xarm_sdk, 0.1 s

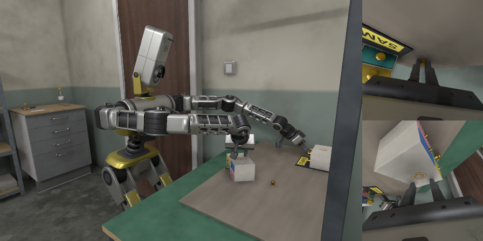R 478 127 95, -27 60 -75, -91 -41 0, 36. L 678 514 26, 62 35 -71, -50 87 0, 13. Base. Camera 844 -687 434, -63 75 -21, 77 64 -3
right.set_servo_cartesian([477.8, 126.6, 95.3, -179.9, 41.0, -65.4])
right.set_gripper_position(278)
left.set_servo_cartesian([677.9, 514.2, 26.2, -179.9, 45.1, -150.2])
left.set_gripper_position(104)
base.move(0.0, 0.0, 0.0)

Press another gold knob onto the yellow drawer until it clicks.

right.set_servo_cartesian([477.1, 126.1, 81.4, -180.5, 39.9, -65.6])
right.set_gripper_position(282)
left.set_servo_cartesian([677.3, 513.6, 40.2, -179.0, 44.7, -148.6])
left.set_gripper_position(0)
